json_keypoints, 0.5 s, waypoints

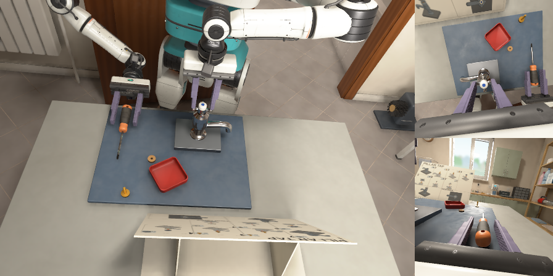R 449 -140 34, 96 27 -9, 27 -96 0, 60. L 410 100 174, 0 0 -100, 29 -96 0, 42. Base. Camera 1007 203 811, -60 -7 -79, -28 95 12
{"right": {"points": [334.3, -172.3, 44.4, 438.4, -101.3, 34.0, 460.2, -178.1, 34.3]}, "left": {"points": [410.0, 99.7, 294.2, 418.9, 69.7, 174.3, 401.1, 129.3, 174.2]}, "base": [0.0, 0.0, 0.000]}

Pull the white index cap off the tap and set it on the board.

{"right": {"points": [335.8, -170.9, 29.2, 440.7, -100.5, 22.3, 461.9, -177.4, 22.4]}, "left": {"points": [410.0, 99.4, 287.4, 419.0, 69.4, 167.4, 401.1, 129.0, 167.3]}}
